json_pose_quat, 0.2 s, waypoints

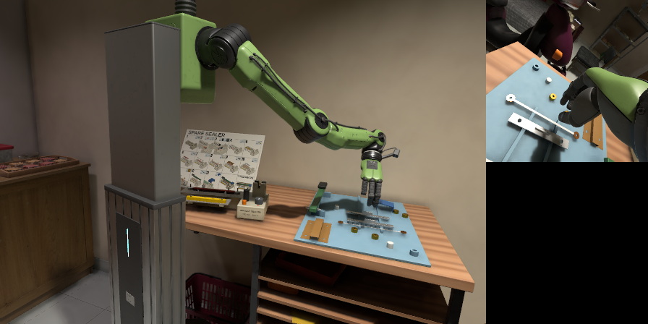R 409 -520 926, -4 0 -100, -95 -32 4, 13, tips 15 33 125, 24 61 125, 6 61 125, -10 40 66. Base. Camera -612 -773 1235, 77 61 -20, 63 -78 4
{"arm": {"position": [0.409, -0.520, 0.926], "rotation": [0.011, 0.813, -0.582, -0.014], "gripper": 0.013, "thumb": [0.015, 0.033, 0.125], "index": [0.024, 0.061, 0.125], "middle": [0.006, 0.061, 0.125], "ring": [-0.010, 0.040, 0.066]}, "base": [0.000, 0.000, 0.000]}

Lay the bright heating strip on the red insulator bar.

{"arm": {"position": [0.410, -0.520, 0.901], "rotation": [0.012, 0.813, -0.582, -0.014], "middle": [0.006, 0.061, 0.126]}, "base": [0.000, 0.000, 0.001]}
